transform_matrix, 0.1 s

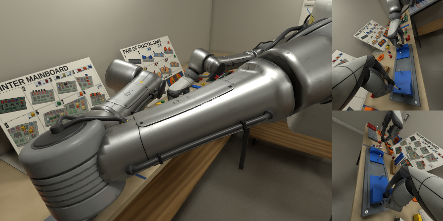R 540 -130 64, 0 1 -100, 55 84 1, 14, tips 15 28 134, 16 70 135, 7 47 73, -11 44 66. L 545 127 126, 0 -1 -100, -54 84 -1, 3, tips 16 -37 134, 17 -65 136, 7 -48 70, -11 -46 63. Base. Camera 99 677 533, 47 -76 -45, -85 -53 0
right matrix: -0.838 0.545 -0.002 0.540 0.545 0.838 0.011 -0.130 0.007 0.008 -1.000 0.064; gripper: 0.014; thumb: 0.015 0.028 0.134; index: 0.016 0.070 0.135; middle: 0.007 0.047 0.073; ring: -0.011 0.044 0.066
left matrix: -0.844 -0.536 -0.003 0.545 -0.536 0.844 -0.015 0.127 0.010 -0.011 -1.000 0.126; gripper: 0.003; thumb: 0.016 -0.037 0.134; index: 0.017 -0.065 0.136; middle: 0.007 -0.048 0.070; ring: -0.011 -0.046 0.063
base: 0.000 0.000 0.000

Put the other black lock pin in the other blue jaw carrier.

right matrix: -0.838 0.545 -0.002 0.541 0.545 0.838 0.010 -0.130 0.007 0.007 -1.000 0.078; gripper: 0.016; index: 0.015 0.074 0.135; middle: 0.007 0.047 0.075; ring: -0.011 0.044 0.069
left matrix: -0.844 -0.537 -0.002 0.545 -0.537 0.844 -0.015 0.126 0.010 -0.012 -1.000 0.119; gripper: 0.000; thumb: 0.018 -0.042 0.133; index: 0.018 -0.059 0.135; middle: 0.007 -0.048 0.071; ring: -0.011 -0.045 0.064
